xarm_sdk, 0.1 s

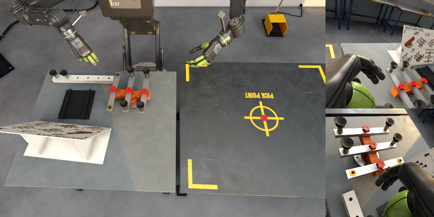R 353 -160 225, -23 -1 -97, 75 63 -19, 55, tips 15 12 124, 24 82 126, 6 82 126, -10 40 66, -22 39 60. L 406 337 293, -13 -81 -57, -99 16 0, 44, tips 15 -17 124, 24 -76 125, 7 -76 125, -10 -40 66, -21 -39 60. Base. Camera 1013 252 965, -45 -4 -89, -4 100 -3
right.set_servo_cartesian([353.2, -160.5, 224.7, -169.2, -8.0, 128.5])
right.set_gripper_position(488)
right.move_thumb(14.9, 11.7, 124.2)
right.move_index(23.7, 81.8, 125.6)
right.move_middle(6.1, 81.8, 125.7)
right.move_ring(-10.0, 40.1, 66.1)
right.move_little(-21.6, 39.3, 59.6)
left.set_servo_cartesian([406.0, 336.6, 293.1, -179.8, -55.2, -99.5])
left.set_gripper_position(392)
left.move_thumb(15.1, -17.0, 124.1)
left.move_index(23.6, -76.2, 125.5)
left.move_middle(6.6, -76.5, 125.2)
left.move_ring(-10.0, -40.0, 66.2)
left.move_little(-21.4, -38.8, 59.9)
base.move(0.0, 0.0, 0.0)

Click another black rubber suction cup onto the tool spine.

right.set_servo_cartesian([350.1, -216.5, 220.5, -167.6, -8.3, 124.6])
right.set_gripper_position(484)
right.move_thumb(14.8, 12.1, 124.2)
right.move_index(23.7, 81.6, 125.6)
right.move_middle(6.1, 81.7, 125.7)
right.move_ring(-10.0, 40.2, 65.9)
right.move_little(-21.4, 39.4, 59.3)
left.set_servo_cartesian([405.7, 335.9, 293.3, -179.8, -55.2, -99.6])
left.set_gripper_position(391)
left.move_thumb(15.3, -17.8, 124.1)
left.move_index(23.5, -76.0, 125.5)
left.move_middle(6.6, -76.6, 125.2)
left.move_ring(-10.1, -39.9, 65.7)
left.move_little(-21.1, -38.8, 60.0)
